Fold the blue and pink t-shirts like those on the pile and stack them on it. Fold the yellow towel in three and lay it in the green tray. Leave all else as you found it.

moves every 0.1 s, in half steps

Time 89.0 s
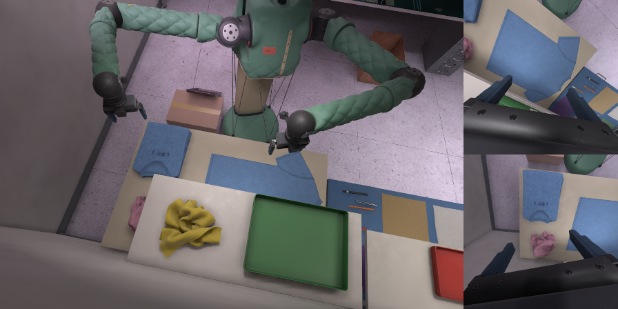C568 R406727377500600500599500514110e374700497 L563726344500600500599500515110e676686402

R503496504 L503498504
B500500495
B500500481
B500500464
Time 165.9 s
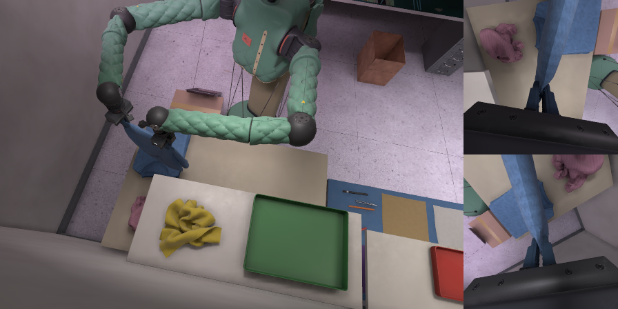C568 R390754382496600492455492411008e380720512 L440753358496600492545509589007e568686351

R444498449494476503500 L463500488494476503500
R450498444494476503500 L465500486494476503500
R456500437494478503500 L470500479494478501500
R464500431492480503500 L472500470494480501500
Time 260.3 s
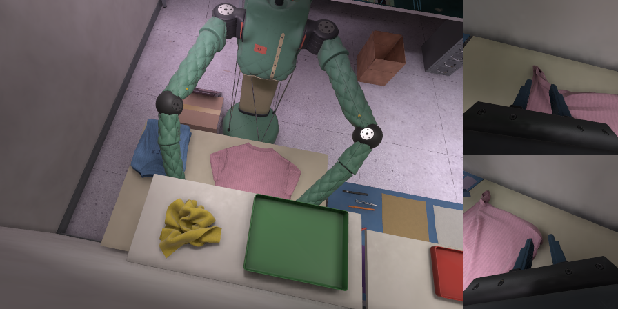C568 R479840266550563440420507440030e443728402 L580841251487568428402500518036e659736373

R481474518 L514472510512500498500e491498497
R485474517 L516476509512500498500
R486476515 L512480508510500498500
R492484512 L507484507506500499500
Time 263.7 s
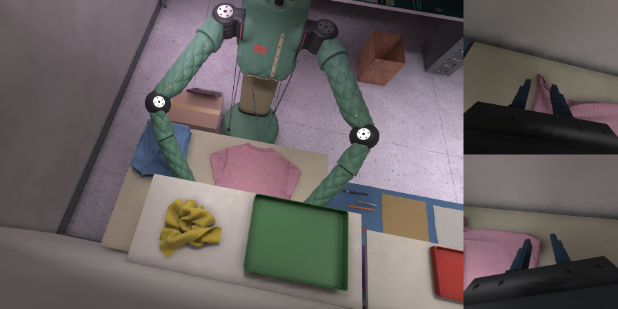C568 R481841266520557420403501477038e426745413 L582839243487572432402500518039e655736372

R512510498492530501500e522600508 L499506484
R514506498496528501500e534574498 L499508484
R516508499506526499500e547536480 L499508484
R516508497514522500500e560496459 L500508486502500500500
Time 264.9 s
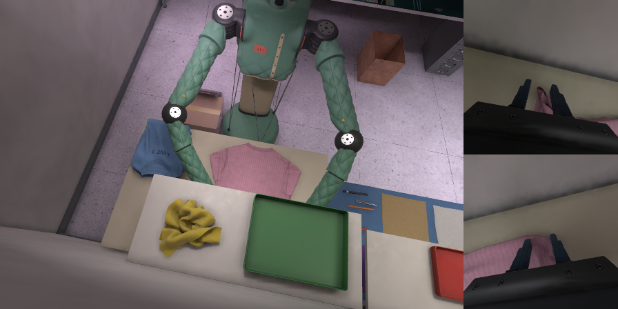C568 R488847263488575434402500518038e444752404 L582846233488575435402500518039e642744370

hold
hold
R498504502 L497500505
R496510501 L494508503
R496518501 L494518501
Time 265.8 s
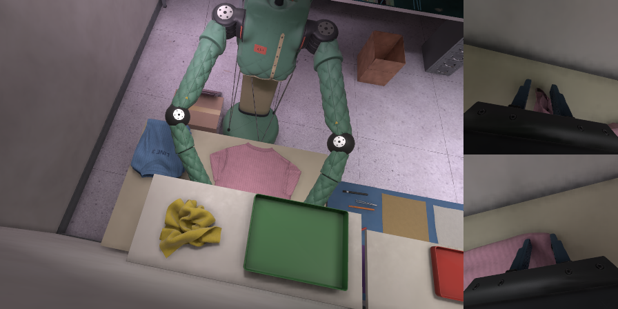C568 R487854261488575435402500518038e448756403 L580853230488575435402499518039e636752370

R496512501 L495510505
R496506503 L497500507
hold
hold
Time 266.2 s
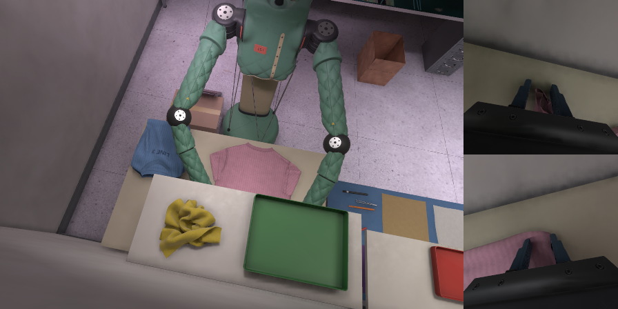C568 R487856261488574434402500518038e449757403 L580856230488575435402500518039e633755370

hold
hold
hold
L495490507
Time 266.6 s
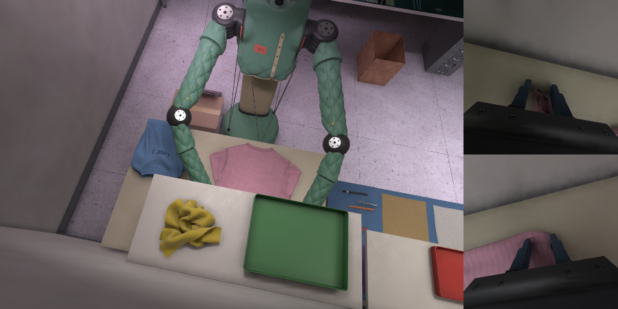C568 R487856261488574434402501518038e449758403 L580856230488575435402500518039e633755371

hold
hold
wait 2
R497504507500500502490 L499490508500500500461
R497504507500500502490
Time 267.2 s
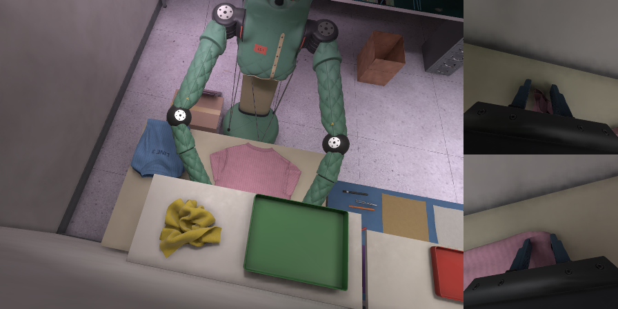C568 R487856261488574434402501518038e448758403 L579855230488575435402500518039e632755371

R499504504502500502490
R499504504502500500490
R499504504502500500490 L497492509
R497504507500500502490
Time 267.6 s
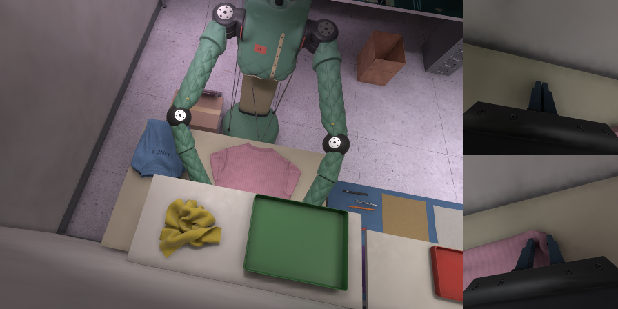C568 R487856261489574434402501518019e449758403 L579855229487575435402499518002e632755371

R497504507500500502491
R497504505500500500491
R499504504502500500495
R499504506502500502495
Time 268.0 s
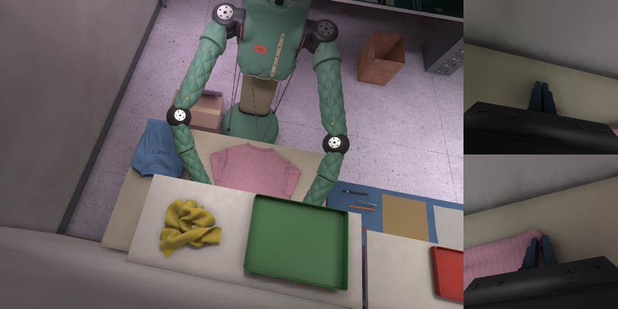C568 R487856261489574434402501518011e448758403 L579855229487575435402499518002e632755371

R499504506502500502495
hold
R499504504500500500500
hold
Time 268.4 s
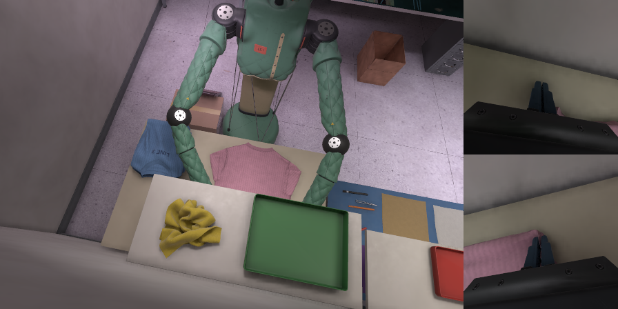C568 R487856261488574434402500518005e449758403 L579855229487575435402499518002e632755371

R499504506500500500490
hold
hold
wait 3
L500492510
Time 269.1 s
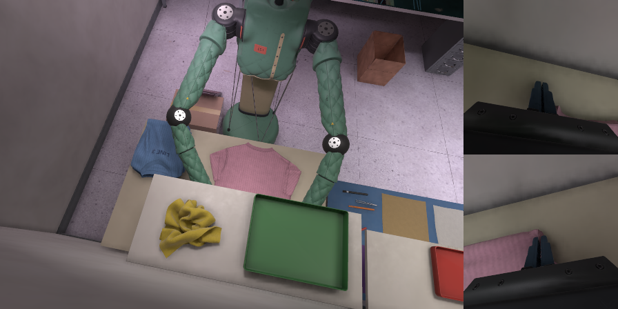C568 R487856261488574434402500518004e448758403 L579855229487575435402499518002e632755371

hold
hold
hold
R499498504 L499488508498500498500
R498492502500500500500 L499480508496500499500
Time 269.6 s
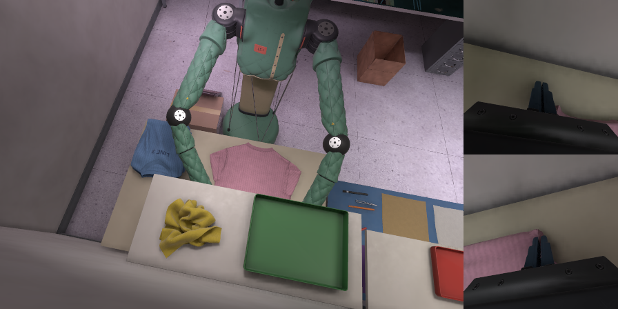C568 R487855261488574434402500518004e448758403 L580855230488575435402500518002e633755370

R498482502496500501500 L503472506494500501500
R496472503494500501500 L503468506494500501500e484506503
R496468501494500501500 L505466507494500501500e484504499
R496466499494500501500 L503464508492500501500
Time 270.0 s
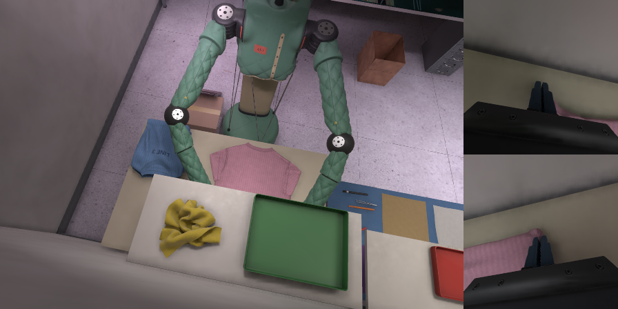C568 R486852260488572432402500518004e446755404 L580851229487572432402500518002e636749370

R494468499494500501500 L508470509
R492470499494500501500 L505474507494500501500e492524503
R492476499494500501500 L505478507e495532507
R492484501 L506486509496500501500e491534506
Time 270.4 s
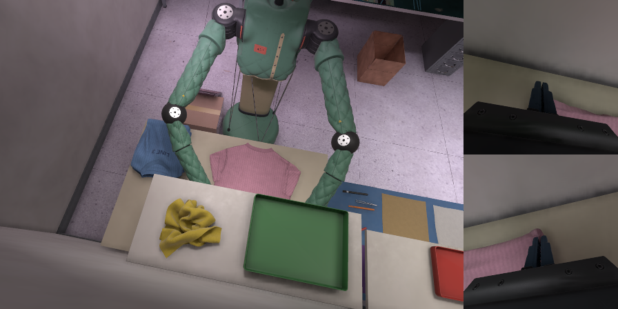C568 R485846259487569429402500518004e443753405 L582846229487569429402500518002e640747370

R496490503 L503488508e480530503
Le472528501
hold
R499498504
hold
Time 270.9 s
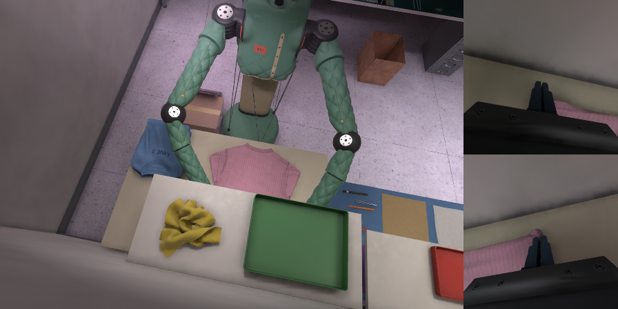C568 R484845259487569428402500518004e443753405 L582845229486568428402500518002e642748370

hold
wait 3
R497496505498500500500 L501492508
R495492505 L501490508498500500500
R493490507496500501500 L503486508496500501500
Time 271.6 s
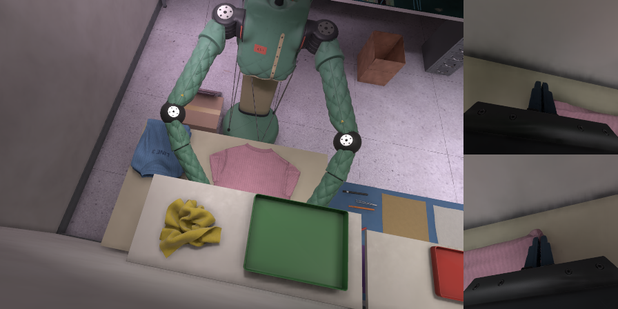C568 R484844259487568428402500518004e442753405 L582845228486568428402499518002e642747370

R491486508496500501500 L503486508496500501500
R492486510494500501500 L503484508496498501500
R489486508e513508496 L503486508494500499500
R491490508496500501500e515508495 L503488508
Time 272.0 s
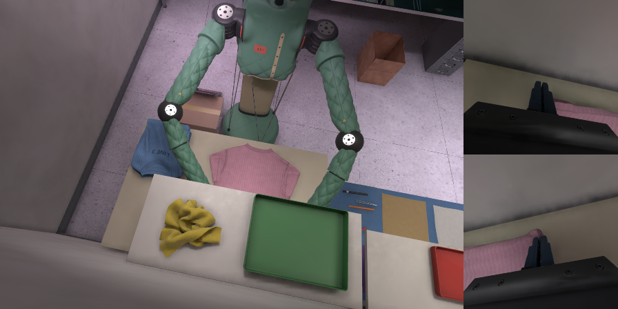C568 R482842261487565425402500518004e439752407 L583842228486565425402500518002e644746370

R495490505 L503492508498500500500
R497494505498500500500
hold
L499496508
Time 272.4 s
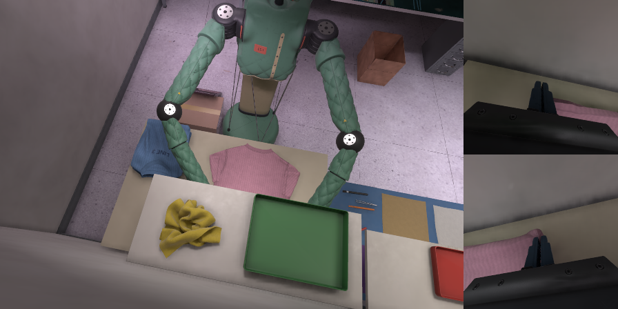C568 R482842261487564425402500518004e438752407 L584842228486565425402500518002e645746371

hold
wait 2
R501502504 L500502510
R501508504502500500500 L500508510
R501516504504500499500 L498514511502500500500
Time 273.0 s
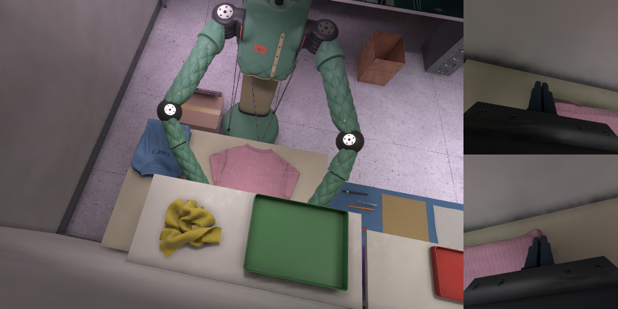C568 R482843261487565425402500518004e438752407 L583843228486565425402500518002e645747371

R501520504504500499500 L498518511504500499500
R501524506504500499500 L498520513506500499500
R501522506504500499500 L498520514506500497500
R502520510506500499500 L498516514
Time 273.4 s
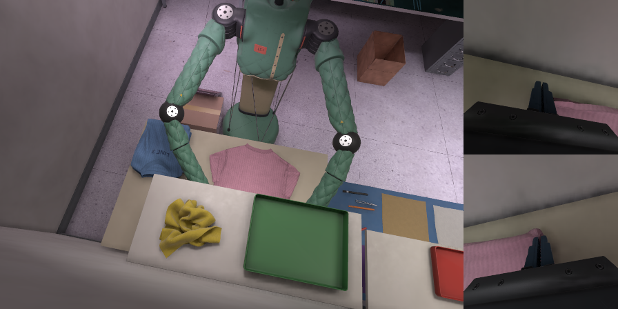C568 R482848261487567427402500518004e441755407 L583847229486568428402500519002e642749371

R503518516 L498514514504498499500
R503518518504500499500 L498512514504498499500
R503518518504500499500 L496512515504500499500
R503516516504500499500e530516487 L498512513504500499500
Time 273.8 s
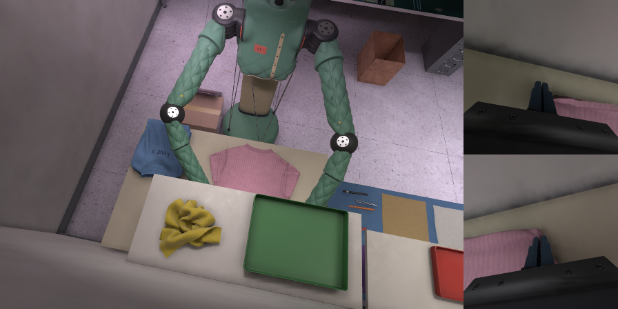C568 R483852263487569429402500518004e441756407 L583851230487570429402500518002e640751371

R500516510504500499500e532516488 L498510511504500499500
R497508496504500499500 L499504504
R496504487 L498500500
R498500486 L498498500
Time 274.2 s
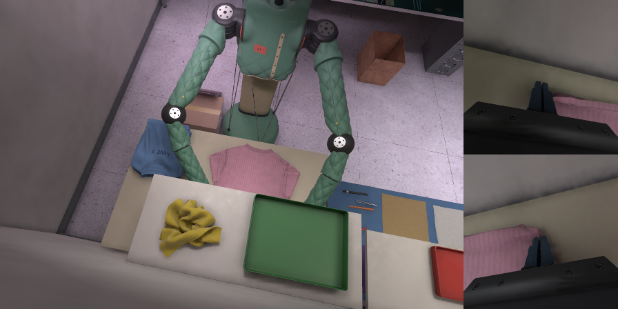C568 R482855262488571431402500518004e443756406 L583854229487571431402500518002e637754371

R499500492 L497496505
R497496496
L499490508
hold
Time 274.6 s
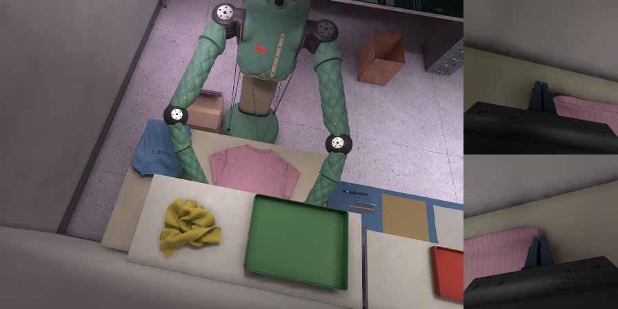C568 R482855261488571431402500518004e445757405 L582854228487571431402500518002e636755371

hold
hold
R497494505500500500530 L498492511
R493486505
R491476506
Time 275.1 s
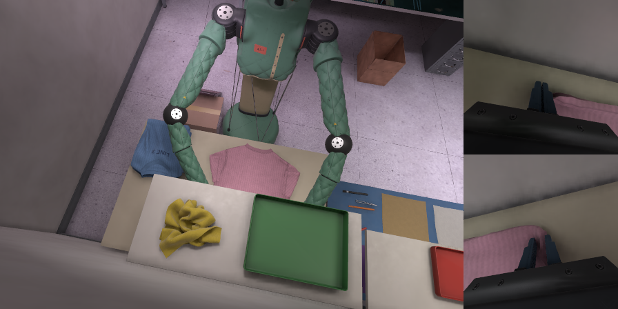C568 R481854261488571431402500518029e444756405 L582854228487571431402500518002e636755371

R493470505
R495466507
R499466506
R499466508
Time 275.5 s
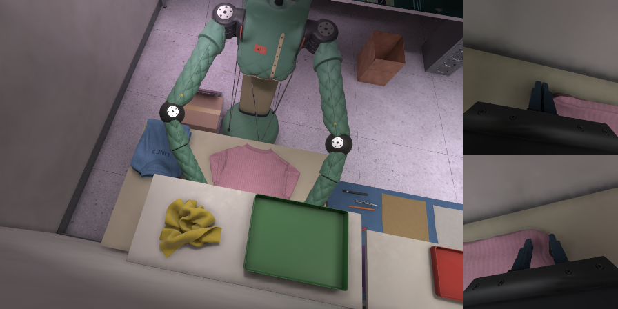C568 R480848261488571431402500518034e441753406 L582854228487571431402500518002e636755371

R499468508
R500466510
R502466510e513492492
R499472508
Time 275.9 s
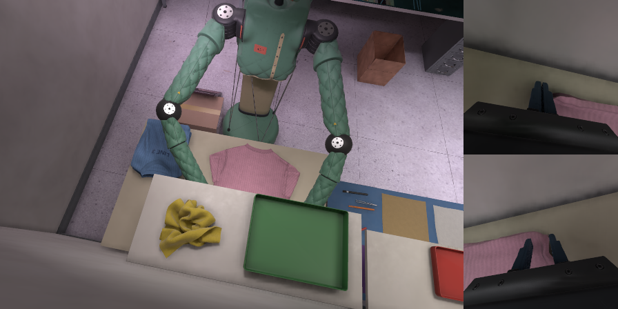C568 R480842263488571431402500518034e438749407 L582854228487571431402500518002e636755371

R501480506
R499490506
hold
R499496504
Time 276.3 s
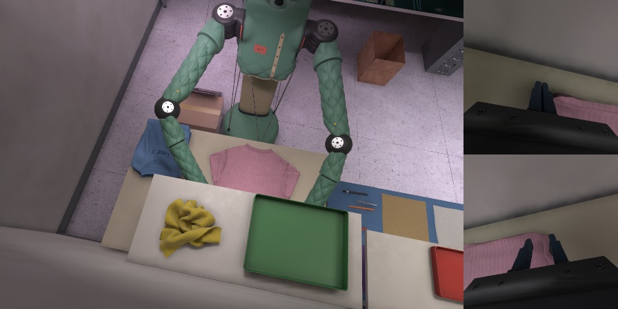C568 R480839263488571431402500518034e437747407 L582854228487571431402500518002e636755371

hold
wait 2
R508496521500500500503
R515494542
R523492563502500500500
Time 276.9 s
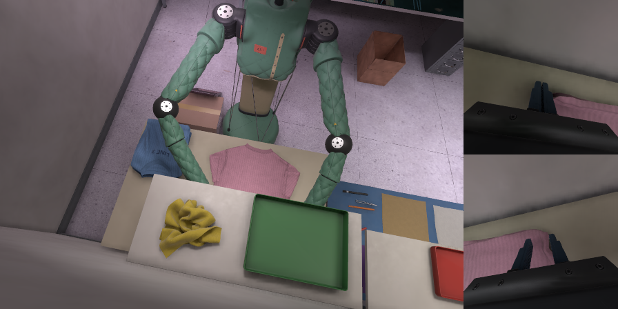C568 R482839267488571431402500518037e434747409 L582854228487571431402499518002e636755371

R532492580504500499500e480498512
R538492587e480496512
R541492586504500499500e484500511
R545494583e489506508
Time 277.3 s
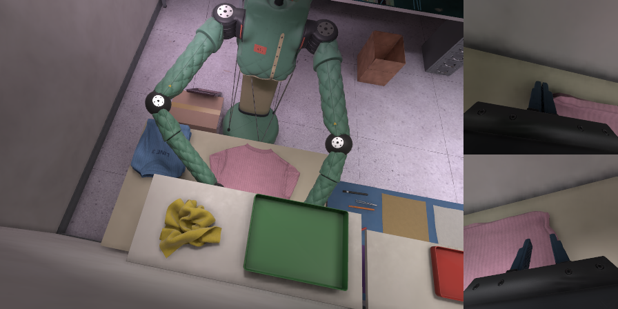C568 R489838283488572432402500518037e426744413 L582854228487571431402500518002e636755371

R547494583504500499500e493506505
R551496582506500499500e495506505
R555494580506500499500e502506500
R558496577510500498500e509502494
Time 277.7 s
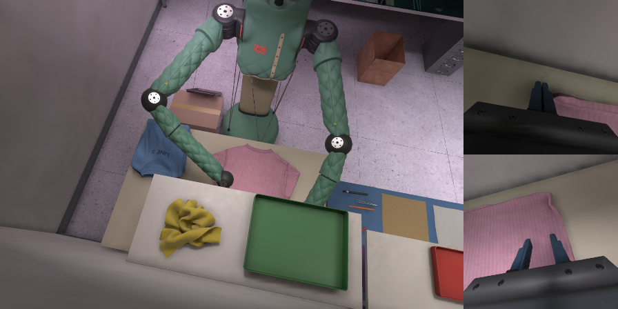C568 R498837298488574434402500518037e421743416 L582854228487571431402500518002e636755371

R560496575514500498500e518500487
R566494574518500497500e522500484
R567496571518500497500e527504481
R571496567518500497500e533506478
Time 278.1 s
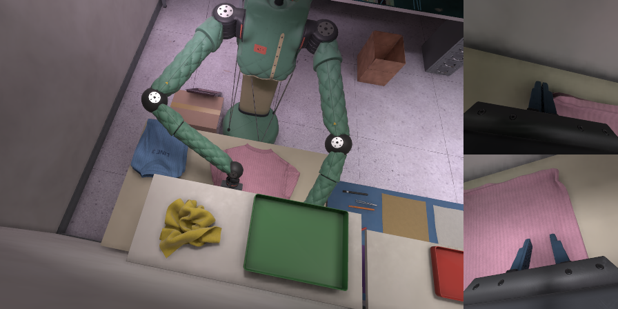C568 R512836314490581442402500518037e423741415 L582854228487571431402500518002e636755371

R572496565516500497500e536504475
R576496562516500497500
R573496560516500497500
R577496558516500497500
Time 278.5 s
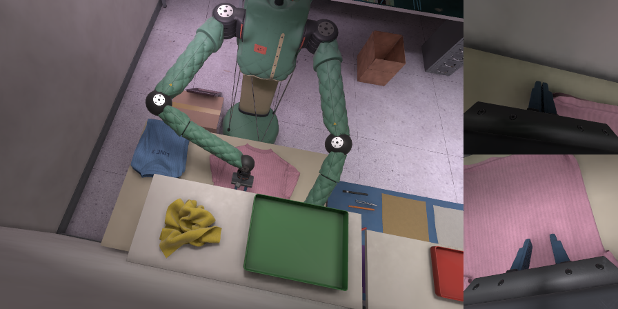C568 R527836327491587452402500518037e429741411 L582854228487571431402500518002e636755371

R581496557516500497500e550510471
R580494553516500497500e557508468
R582494551516500497500e558512470
R584496548516500497500e560520471
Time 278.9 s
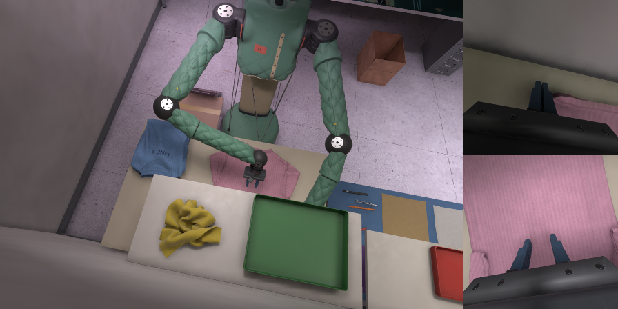C568 R544835337493592461402500518037e438742405 L582854228487571431402500518002e636755371

R583498546516500497500e560522473
R585498544518500497500e564520473
R586498540517500495500e565522475
R585500536516500497500e569524476
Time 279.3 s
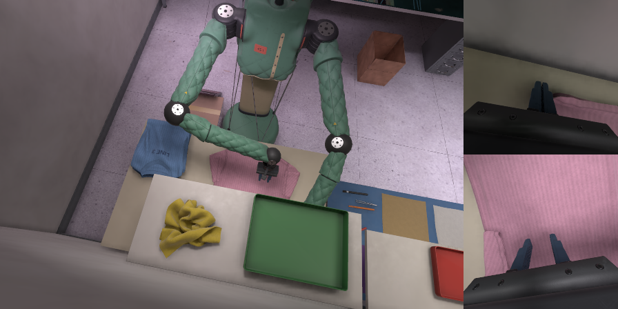C568 R561836346495596473402500518037e450744400 L582854228487571431402499518002e636755371

R588502537516500497500e573530477
R587506532514500498500e575530479
R588512529513500496500e580532480
R586516526514500498500e580534484
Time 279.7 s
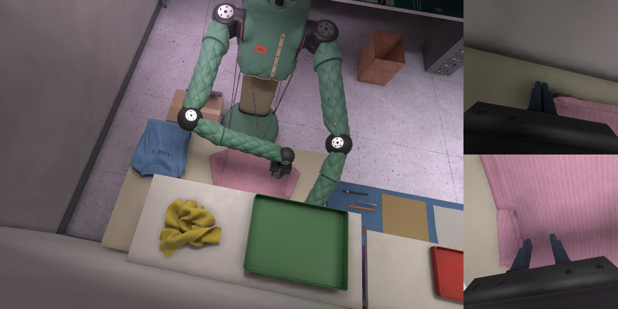C568 R580838352497598483402500518037e465748395 L582854228487571431402499518002e636755371

R588520525514500498500
R587522521511500496500
R587522519511500496500
R584526518512500498500
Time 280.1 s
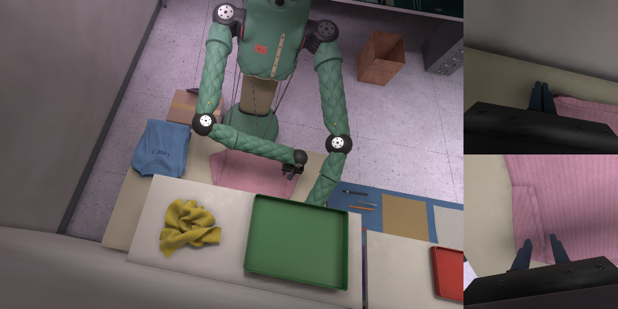C568 R596842356498600491402500518037e481755393 L582854228487571431402499518002e635755371

R584526514512500498500
R571522510510500496500
R552514507508500497500
R525504504
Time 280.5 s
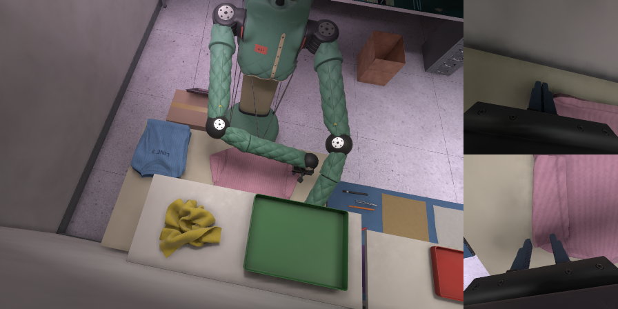C568 R613848358500600500402500518037e495761393 L582854228487571431402499518002e635755371

hold
R498496502
hold
hold
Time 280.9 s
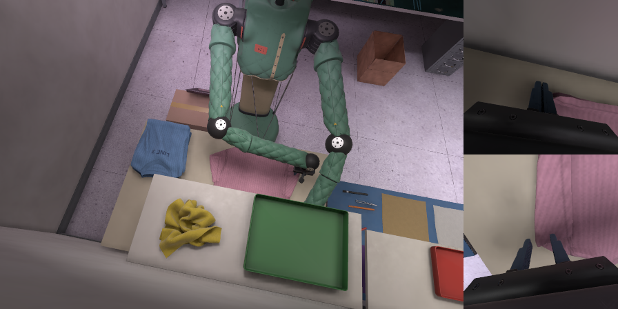C568 R614848358500600500402500518037e496762393 L582854228487571431402500518002e635755371

R501504504500500502500
R499510504
R499520504501500504500
R497526505499500506500
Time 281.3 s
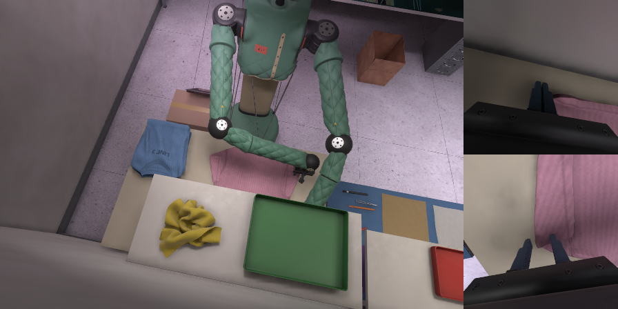C568 R614851358499600501402498518037e497763393 L583854228487571431402499518002e635755371

R499530506499500506500
R497528507501500506500
R499522506501500506500
R499514506
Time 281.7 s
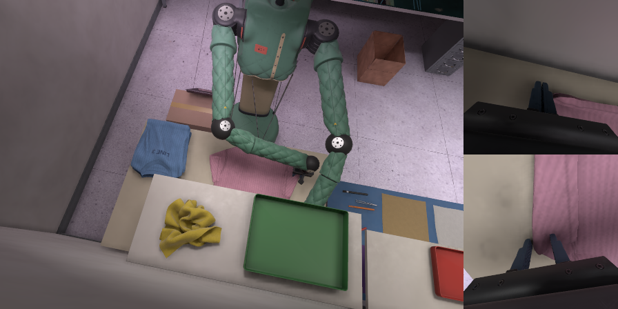C568 R614857359494600501402494518037e501765394 L582854228487571431402500518002e635755371

R499506504500500502497
hold
R499504504500500500490
hold
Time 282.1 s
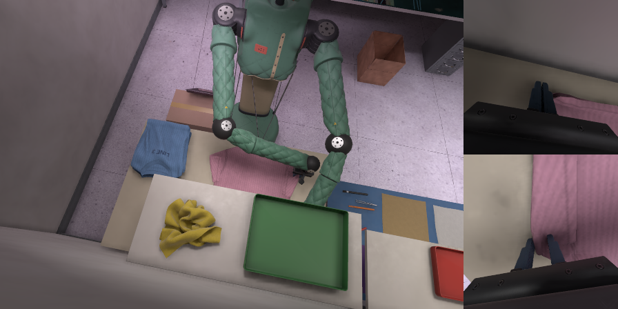C568 R614857359493600501402493518027e502765394 L582854228487571431402500518002e635755371

R498504502500500498509
R498504502
hold
hold
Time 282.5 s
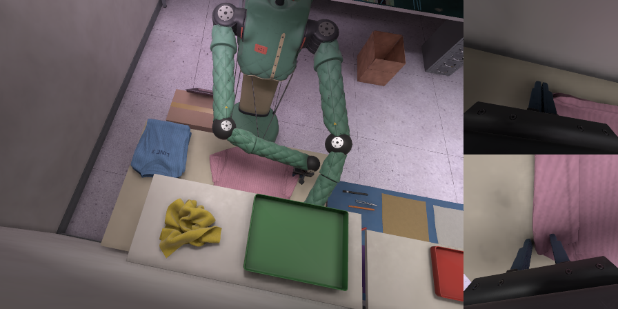C568 R614857359493600501402493518036e502765394 L582854228487571431402499518002e635756371

hold
R499504504500500500464
hold
hold
hold
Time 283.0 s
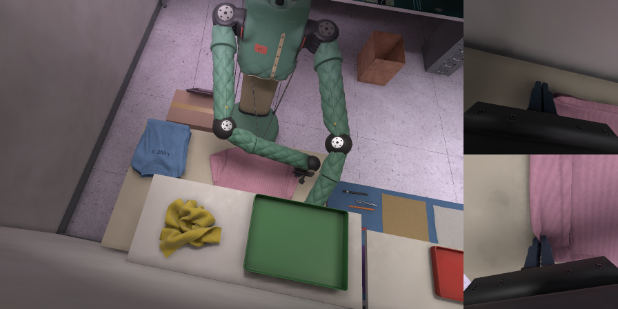C568 R614857359492600501402492518004e502765394 L582854228487571431402500518002e635755371

R496506503
hold
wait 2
R494494503499500496500 L497488509498500498500
R492480503499500494500 L495480509
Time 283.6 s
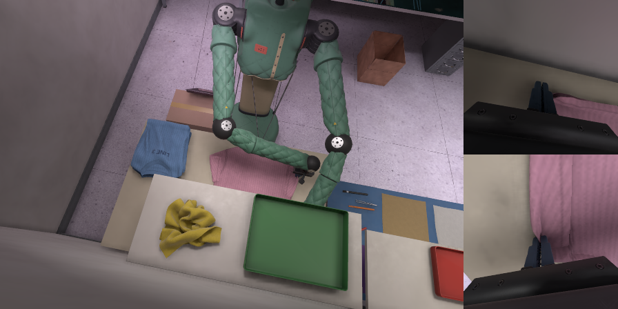C568 R614857359493600501402493518004e501765394 L582854228487571431402500518002e635755371

R489462504499500492500 L492472512495500497500
R487446506498500490500 L488466512495500495500
R481440505498500488500 L484466513495500495500
R477442506498500488500 L482466513493500495500e473500497
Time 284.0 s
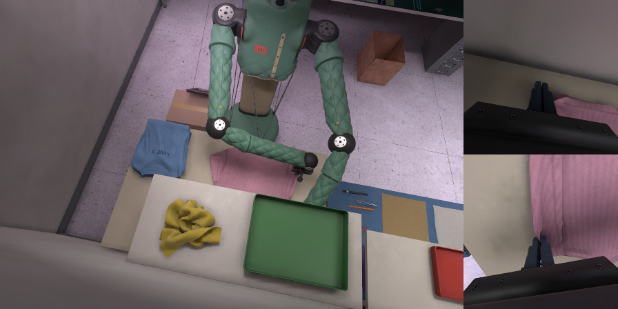C568 R611848360500600500402500518004e493762393 L580849228489569428402503518002e637751370

R471446507498500490500 L478470514493500495500e469498497
R467452510500500490500 L476474512495500495500
R461458509500500490500 L471476511497500496500
R455458508498500490500 L470478513497500496500
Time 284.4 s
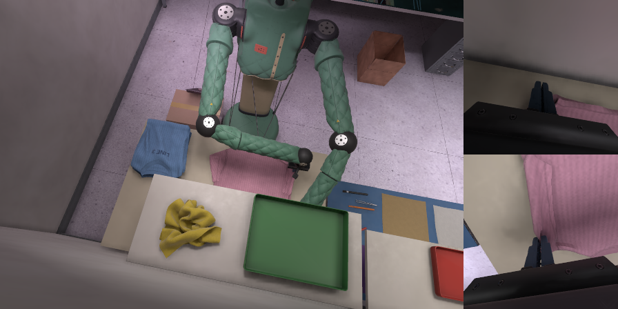C568 R605838361507600499402507518004e481758394 L576844229491566426402507518002e636746369

R453462510498500490500 L466482514495500497500
R451466513498500490500 L464484514495500495500
R449472513498500490500e438498515 L464484512497500494500
R449476513498500490500e438498517 L462486513
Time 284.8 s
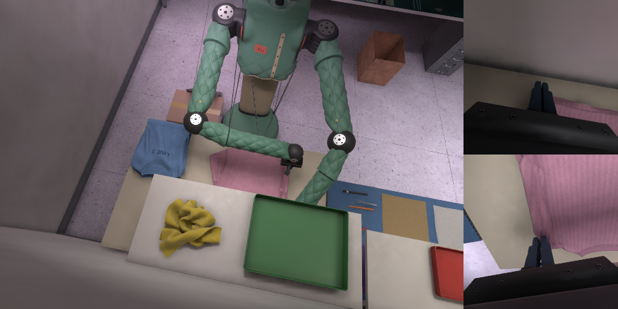C568 R595832363514599497403514518004e467756396 L568841231493565424402510518002e633744369

R447480511498500490500e438500519 L460488513497500496500
R447484511498500490500e437508523 L460492513497500494500
R443490512498500490500e436514527 L458494513499500494500
R444496514498500490500e436514529 L460496513499500494500
